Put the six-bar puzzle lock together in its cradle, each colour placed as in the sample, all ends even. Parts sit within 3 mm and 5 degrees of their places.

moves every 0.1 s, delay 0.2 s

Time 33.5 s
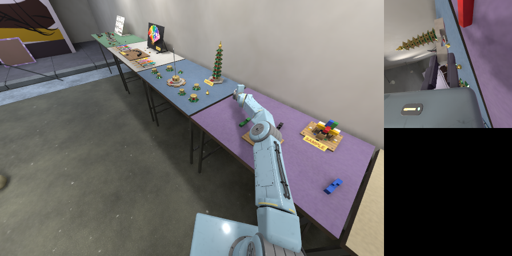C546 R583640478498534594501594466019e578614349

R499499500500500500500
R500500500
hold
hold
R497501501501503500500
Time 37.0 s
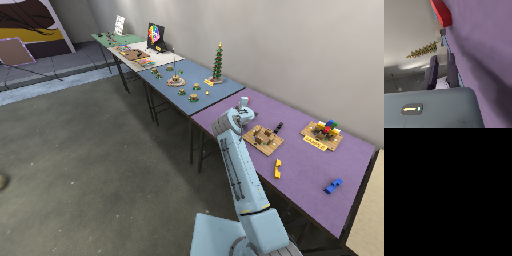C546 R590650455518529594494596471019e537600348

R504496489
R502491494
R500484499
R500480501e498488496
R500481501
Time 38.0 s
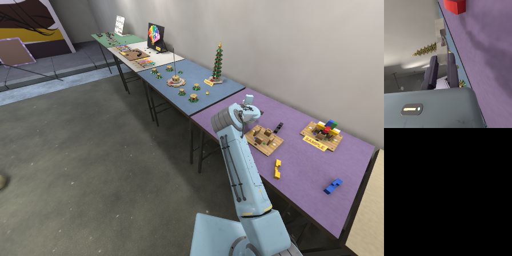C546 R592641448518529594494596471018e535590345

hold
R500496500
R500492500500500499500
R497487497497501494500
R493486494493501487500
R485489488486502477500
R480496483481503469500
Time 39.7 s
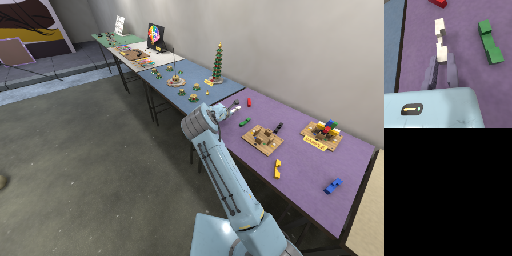C546 R568648427570544557561504421018e508585333

R500508500
R500505500500500500500
hold
hold
hold
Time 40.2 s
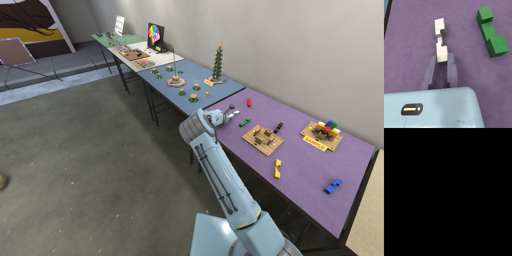C546 R567654426572543555561500421019e507588334

R500500500500500500511
hold
hold
hold
hold
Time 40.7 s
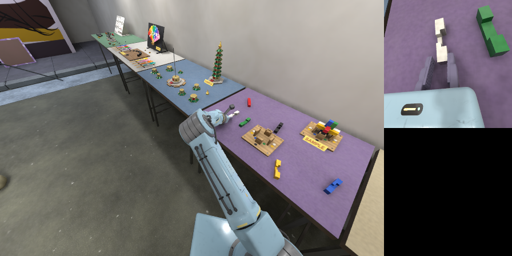C546 R567654426572543555561500421030e507588334

hold
R500498499
R499496497
R496489494500500501500
R495484493501501503510
R500482492505505509500
R507485492509510516500
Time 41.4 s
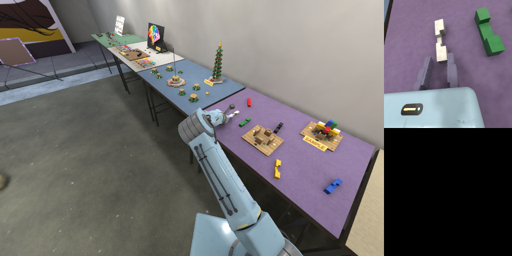C546 R566652425571543555561500421030e506586333

R516490493514516524500
R523495494516520530500
R529498494517523532500
R532498494516525531500
R533500493514527529500
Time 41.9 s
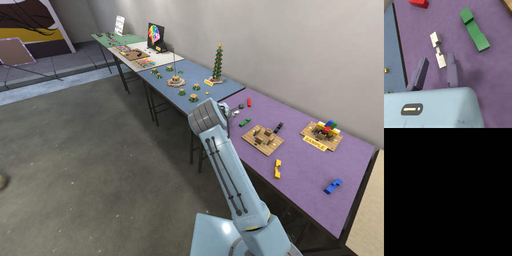C546 R572645421566557549536534413040e517572331

R537499492513528529500
R538499492512529528500
R540500492511531527500
R540502492509533525500
R540502491508534525500
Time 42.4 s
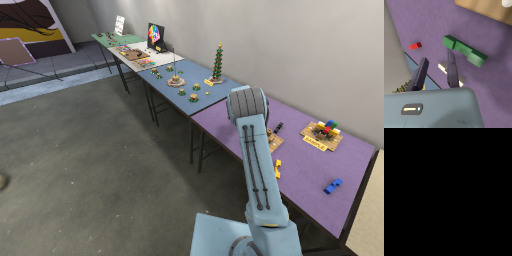C546 R592645417548580536458557430040e549562332

R540502490507535524500
R539502491505535522500
R537503492503537521500
R535504492501538519500
R531503492499537517500
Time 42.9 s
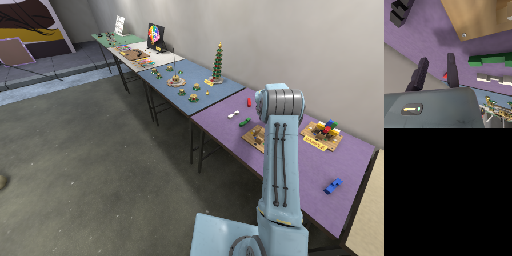C546 R612646413531592523409536477040e568564333

R530504492498538517500
R525505493496537515500
R520505494495535513500
R515504496496527510500
R510503497497516506500
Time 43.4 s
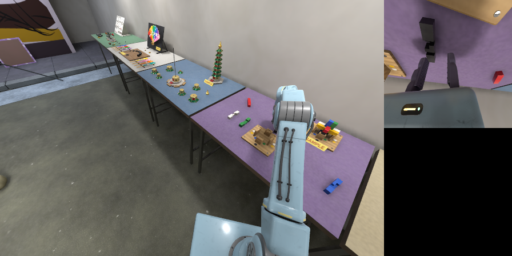C546 R628648409509599506411505546040e584578337

R504502499498507503500
hold
hold
hold
hold
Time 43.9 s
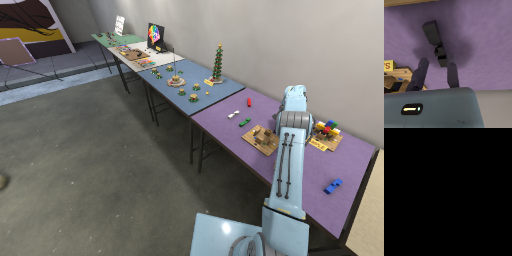C546 R633649407499600500428500569040e591588339

R501503499
R503508498500501500500
R503512498
R502514499
R502513499
R502510499
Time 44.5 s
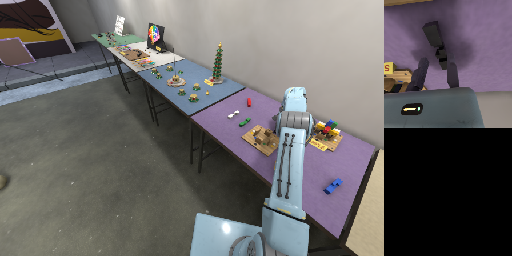C546 R634653407499600500428500570040e591589339

R501507499
R500505499
hold
R500500500
R500500500500500500460
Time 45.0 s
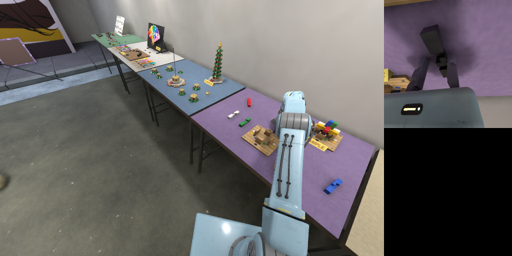C546 R635657406499600500428500570040e592590339

hold
hold
hold
hold
hold
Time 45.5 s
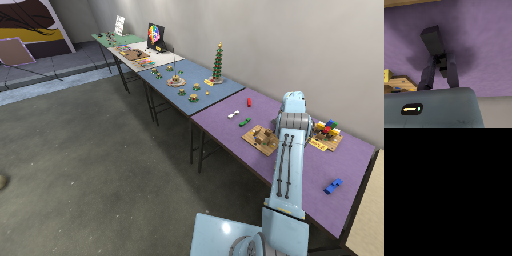C546 R635657406499600500428500570019e592590339

hold
hold
R500496500
R500491500
R499482500503505499500
R498474499506511497500
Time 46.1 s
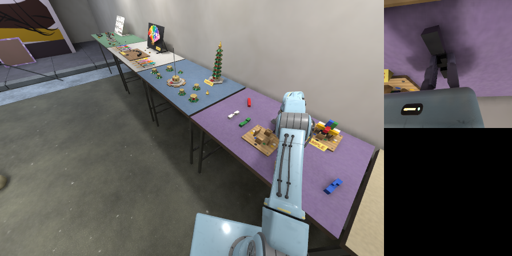C546 R635656406499600500428500570019e592589339

R496470498511519496500e478459489
R495472497516527496500e472454486
R493475495519533498500e470454483
R492476494521537501500e469458481
R490477492521539504500
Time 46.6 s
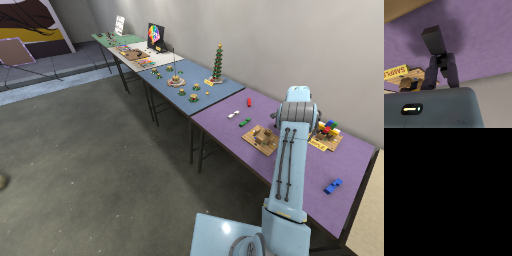C546 R633642405508598518455487589019e580568332

R488480490520539507500
R486483489519539511500
R485486488518538514500
R485490487515537517500
R483492485513537519500
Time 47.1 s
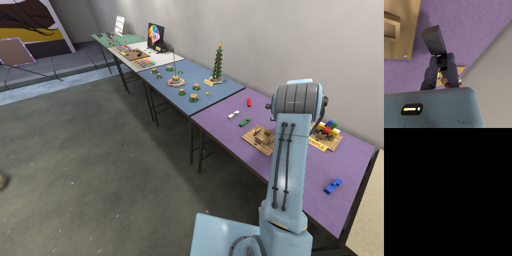C546 R626632400519588543528453584019e566552323

R483496485511537521500
R483498485509537523500
R483502484505537524500
R483504484502536524500
R483508485499537525500
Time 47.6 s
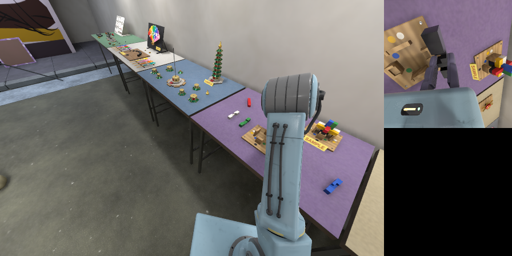C546 R617629392519586547588464530019e554547319

R485510486496537525500
R486512487492537524500
R487513487489536523500
R488515488486535521500
R489516489484533519500
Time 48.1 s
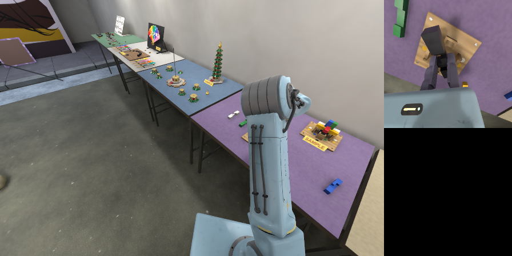C546 R610633385508594533595503470019e547551323

R492515492486525514500
R495512494490517509500
R497507497495509504500
R499502500499503501500
hold
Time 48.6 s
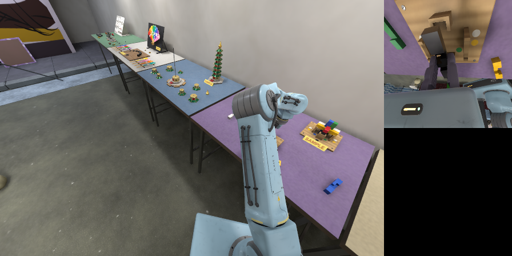C546 R604641379490599509564514425019e546562332

R500500500
hold
hold
R499504500
R499508500500501501500
R499509500
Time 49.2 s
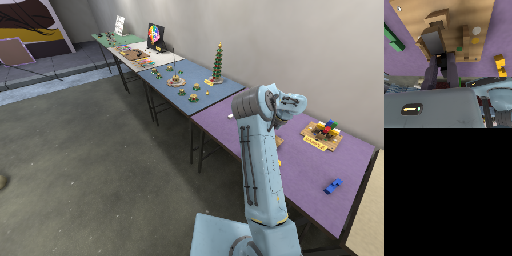C546 R604641379489599509562514423019e546562332

R500506499
R500504500
hold
R501501501
R502501501501500499500
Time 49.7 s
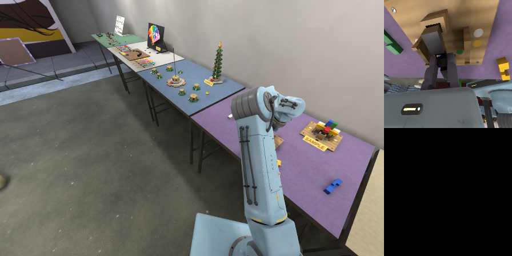C546 R604645379488599509561514422019e546564334

R501501501501500498500
R501501500501500498500
R501501499501500498500
R501501498499500498500
R500500499495500496500
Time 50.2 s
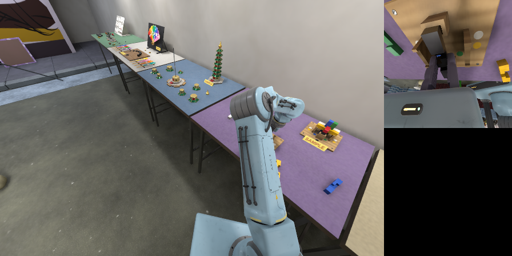C546 R604646379491599510561514422019e545564334

R500501500492500494500
R499502500493500494500
R499503500495500496500
R499503500
hold
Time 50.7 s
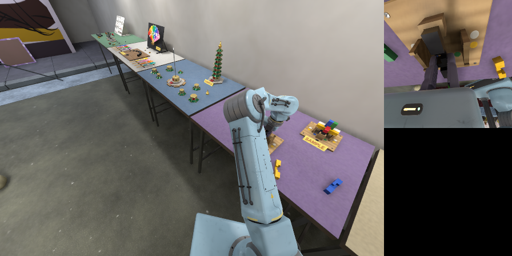C546 R604646379499600500562500422019e541568336

R500500500
hold
R500500500500500500511
hold
hold
hold
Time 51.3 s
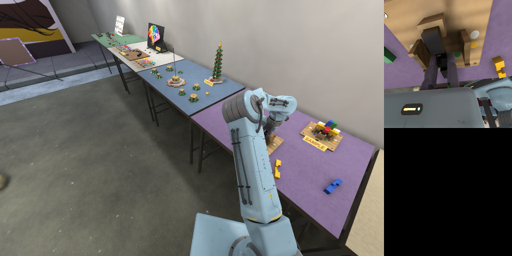C546 R604647379500600500562500422025e541569336

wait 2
R500498500
R501494499
R502486498501500500500
R504480495503500498510
R510479487509501493500
